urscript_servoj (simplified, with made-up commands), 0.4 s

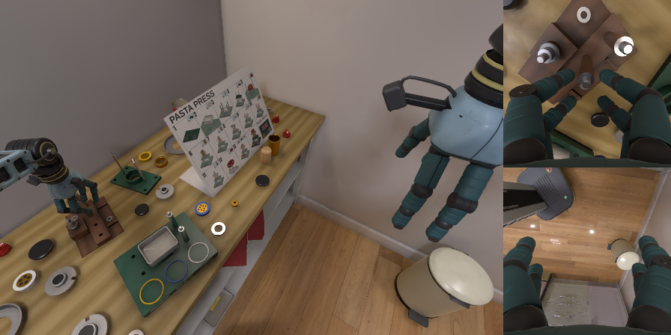R joints 118 70 -76 129 -56 113 -84, 302 -240 429, 0 0 -100, 88 -48 0, 112, tips 19 -66 131, 19 66 131, -19 66 131, -19 -66 131. L joints 76 53 -97 51 -85 70 -8, 538 481 86, 0 0 -100, 100 -10 0, 26, tips 19 21 131, 19 -21 131, -19 -21 131, -19 21 131. Torso joints 792. Base. Head -4 48. Camera 133 -4 666, 67 -4 -74, -6 -100 0
right: servoj([2.0553, 1.2268, -1.3342, 2.2568, -0.9696, 1.9683, -1.4605])
right: rq_move(0)
right: set_thumb([0.019, -0.066, 0.131])
right: set_index([0.019, 0.066, 0.131])
right: set_middle([-0.019, 0.066, 0.131])
right: set_ring([-0.019, -0.066, 0.131])
left: servoj([1.3297, 0.9317, -1.7013, 0.8905, -1.4768, 1.2244, -0.1479])
left: rq_move(195)
left: set_thumb([0.019, 0.021, 0.131])
left: set_index([0.019, -0.021, 0.131])
left: set_middle([-0.019, -0.021, 0.131])
left: set_ring([-0.019, 0.021, 0.131])
set_torso([0.792])
set_base([0.000, 0.000, 0.0000])
set_head([-0.0630, 0.8311])

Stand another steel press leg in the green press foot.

left: servoj([1.3260, 0.9328, -1.7017, 0.8923, -1.4774, 1.2194, -0.1472])
left: rq_move(219)
left: set_thumb([0.019, 0.014, 0.131])
left: set_index([0.019, -0.016, 0.131])
left: set_middle([-0.019, -0.016, 0.131])
left: set_ring([-0.019, 0.016, 0.131])
set_base([0.000, 0.000, -0.0001])
